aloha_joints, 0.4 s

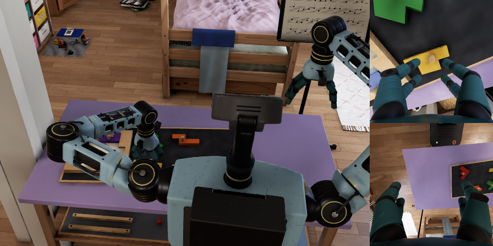R joints 156 40 -117 91 138 -109 -43, 383 -199 1174, 0 0 -100, 0 100 0, 112, tips 19 -66 131, 19 66 131, -19 66 131, -19 -66 131. L joints 113 76 -122 120 90 -79 112, 401 317 819, 0 0 -100, -35 -94 0, 40, tips 18 28 131, 19 -28 131, -19 -28 131, -19 28 131. Torso joints 589. Base. Camera -613 41 1860, 76 10 -64, 15 -99 1
[1.973, 1.326, -2.127, 2.089, 1.572, -1.377, 1.947, 0.36, 0.018, 0.028, 0.131, 0.019, -0.028, 0.131, -0.019, -0.028, 0.131, -0.019, 0.028, 0.131, 2.717, 0.693, -2.046, 1.585, 2.409, -1.896, -0.752, 1.00, 0.019, -0.066, 0.131, 0.019, 0.066, 0.131, -0.019, 0.066, 0.131, -0.019, -0.066, 0.131, 0.589, 0.000, 0.000, 0.000]

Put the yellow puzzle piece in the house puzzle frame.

[1.925, 1.312, -2.145, 2.077, 1.537, -1.324, 1.954, 0.11, 0.018, 0.017, 0.130, 0.019, -0.017, 0.130, -0.019, -0.017, 0.130, -0.019, 0.016, 0.130, 2.717, 0.693, -2.046, 1.585, 2.409, -1.896, -0.751, 1.00, 0.019, -0.066, 0.131, 0.019, 0.066, 0.131, -0.019, 0.066, 0.131, -0.019, -0.066, 0.131, 0.589, 0.000, 0.000, 0.000]
